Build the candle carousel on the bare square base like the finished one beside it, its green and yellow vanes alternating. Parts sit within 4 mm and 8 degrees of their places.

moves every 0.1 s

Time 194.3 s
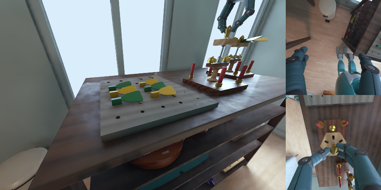C524 R591480370497600502462497593015t500484645i512515647m488517646e616441300 L397467270499600501582500557126t500575645i512426647m488426647e379443207 E465525

R500506500t500499500i500502500m500502500
R500504500t500497500i500503500m500503500
Rt500496500i500504500m500504500
Rt500493500i500508500m500507500
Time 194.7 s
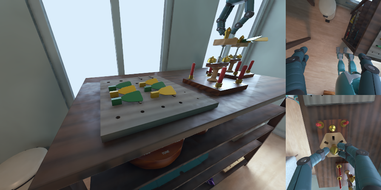C524 R591482370497600502462497593022t500480646i512519647m488520646e617441300 L397467270499600501582500557126t500575645i512426647m488426647e379443207 E465525

Ri500506500m500505500
Rm500502500
R500498500t500501500i500499499m500498500
R500489500
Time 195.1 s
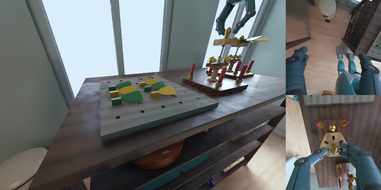C524 R591481370497600502462497593029t500476645i512523647m488523646e617441300 L397467270499600501582500557126t500575645i512426647m488426647e379443207 E465525

R497482499500498500500
R480486497500488500500i500499500
R463497494500476500500
R457508492500468501500
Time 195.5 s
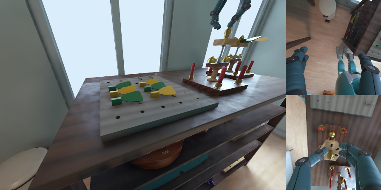C524 R580477368496600501441497581026t500478645i512522646m488521646e615440303 L397467270499600501582500557126t500575645i512426647m488426647e379443207 E465525

R458516493500464501500
R461520493500462501500
R462520493500462501500
R464519494501462501500
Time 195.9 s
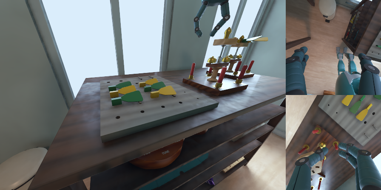C524 R563485365495600499407496537026t500478645i512522647m488521646e612441307 L397467270499600501582500557126t500575645i512426647m488426647e379443207 E465525

R465519494501462501500
R467518494501462501500
R467518494501462500500
R467518495501463500500
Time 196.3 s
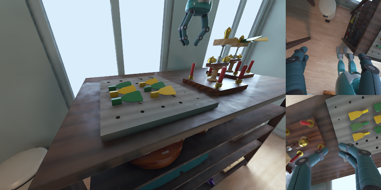C524 R548493363497600498402496480026t500478645i512522647m488521646e607442313 L397467270499600501582500557126t500575645i512426647m488426647e379443207 E465525

R467517495500463501500e484501515
R468517494500462501500
R467516495501462501500
R467518494501462500500
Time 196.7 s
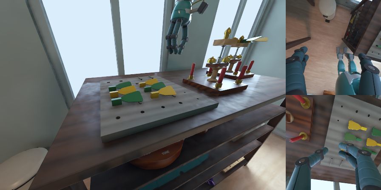C524 R534501360498600497428496430026t500478645i512522647m488521646e599443320 L397467270499600501582500557126t500575645i512426647m488426647e379443207 E465525

R466518494501462500500
R466518494501462501500
R465519494502462501500
R464520494502462501500e472506516
